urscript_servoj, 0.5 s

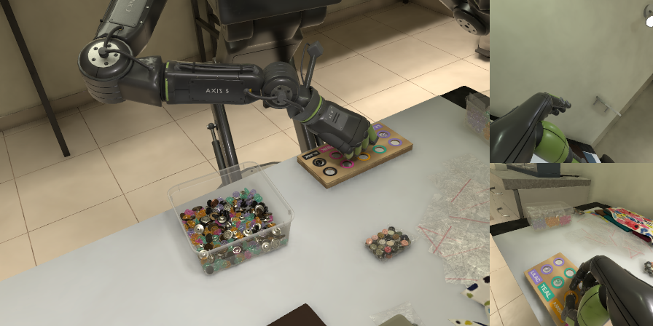R joints 64 34 -91 108 63 -38 44, 375 47 24, -34 34 -88, 73 68 -2, 1, tips 18 34 106, 19 57 108, 6 44 67, -10 41 60, -22 40 54. L joints 38 39 -16 120 46 -44 89, 544 132 390, 38 -92 -11, -91 -35 -22, 96, tips 15 12 123, 21 -106 124, 4 -106 125, -13 -107 122, -28 -104 102. Torso joints 342. Camera 1066 -311 602, -77 15 -62, 26 96 -9
servoj([1.1121, 0.5855, -1.5876, 1.8883, 1.1047, -0.6560, 0.7738]) # right
rq_move(252) # right
set_thumb([0.018, 0.034, 0.106]) # right
set_index([0.019, 0.057, 0.108]) # right
set_middle([0.006, 0.044, 0.067]) # right
set_ring([-0.010, 0.041, 0.060]) # right
set_little([-0.022, 0.040, 0.054]) # right
servoj([0.6692, 0.6732, -0.2745, 2.0911, 0.8081, -0.7701, 1.5478]) # left
rq_move(0) # left
set_thumb([0.015, 0.012, 0.123]) # left
set_index([0.021, -0.106, 0.124]) # left
set_middle([0.004, -0.106, 0.125]) # left
set_ring([-0.013, -0.107, 0.122]) # left
set_little([-0.028, -0.104, 0.102]) # left
set_torso([0.342])

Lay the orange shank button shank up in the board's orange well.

servoj([1.0905, 0.5764, -1.5954, 1.8618, 1.0937, -0.6369, 0.7585]) # right
rq_move(255) # right
set_thumb([0.018, 0.035, 0.105]) # right
set_index([0.019, 0.054, 0.107]) # right
set_little([-0.021, 0.041, 0.053]) # right
